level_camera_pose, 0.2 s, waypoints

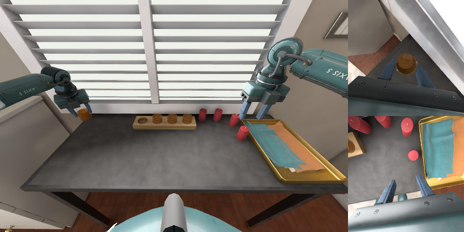R 282 262 335, 0 100 1, 100 0 -1, 55. L -463 349 475, -15 96 24, 83 -1 55, 51. Base. Head 0 38. Camera 435, 0 62 79, 100 0 0
R571566334500600501600500499055 L384587369485596524583499555051 B500500500 E500500

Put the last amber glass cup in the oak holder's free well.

L390587369486596525586499551047 E499500
